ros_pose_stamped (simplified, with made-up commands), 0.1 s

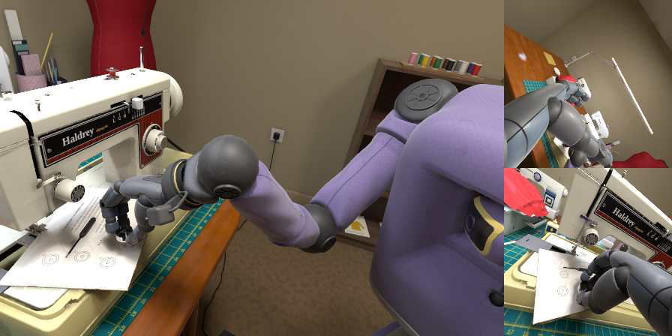R 649 -301 137, 27 -9 -96, 44 -88 21, 16, tips 17 26 105, 26 58 106, 7 58 107. L 514 90 486, 5 -98 17, -98 -1 22, 83, tips 17 11 104, 26 -92 107, 7 -92 107. Camera 683 62 447, -47 -74 -47, -87 47 14
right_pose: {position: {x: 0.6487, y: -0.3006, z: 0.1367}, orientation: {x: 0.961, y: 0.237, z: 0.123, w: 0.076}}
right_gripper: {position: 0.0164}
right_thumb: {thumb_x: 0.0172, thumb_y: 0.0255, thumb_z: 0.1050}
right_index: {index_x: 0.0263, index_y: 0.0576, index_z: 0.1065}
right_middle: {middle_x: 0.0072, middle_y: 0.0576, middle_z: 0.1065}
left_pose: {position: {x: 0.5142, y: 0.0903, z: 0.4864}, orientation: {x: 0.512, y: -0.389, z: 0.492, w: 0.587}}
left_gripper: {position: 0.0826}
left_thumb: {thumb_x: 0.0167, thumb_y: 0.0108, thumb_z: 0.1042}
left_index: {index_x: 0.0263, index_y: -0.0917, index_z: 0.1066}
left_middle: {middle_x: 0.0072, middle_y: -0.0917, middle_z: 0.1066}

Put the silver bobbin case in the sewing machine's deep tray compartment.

right_pose: {position: {x: 0.6173, y: -0.3117, z: 0.1457}, orientation: {x: 0.955, y: 0.236, z: 0.106, w: 0.145}}
right_gripper: {position: 0.0017}
right_thumb: {thumb_x: 0.0180, thumb_y: 0.0324, thumb_z: 0.1031}
right_index: {index_x: 0.0263, index_y: 0.0520, index_z: 0.1049}
right_middle: {middle_x: 0.0072, middle_y: 0.0551, middle_z: 0.1059}
left_pose: {position: {x: 0.5141, y: 0.0902, z: 0.4865}, orientation: {x: 0.512, y: -0.390, z: 0.493, w: 0.586}}
